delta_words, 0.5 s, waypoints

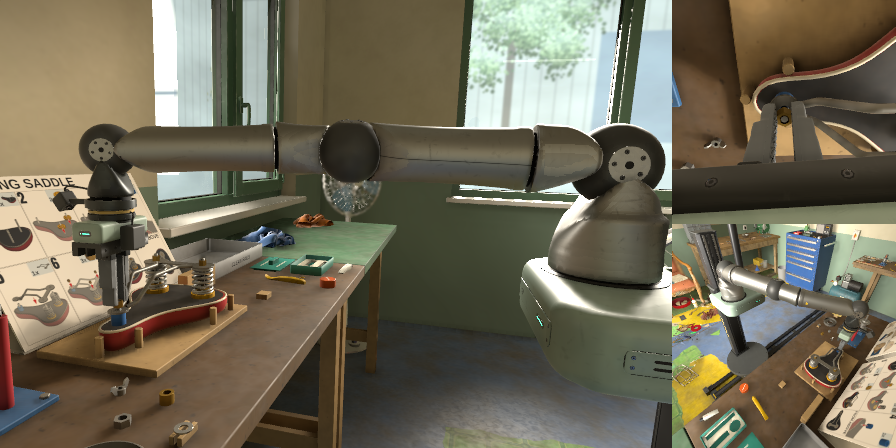R -336 219 648, 0 100 0, 17 0 98, 12. Base. Camera 313, 0 15 99, 100 -3 0

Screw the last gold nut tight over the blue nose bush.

R right 2 down 1 away 4 cw 57 close 4 B500501500
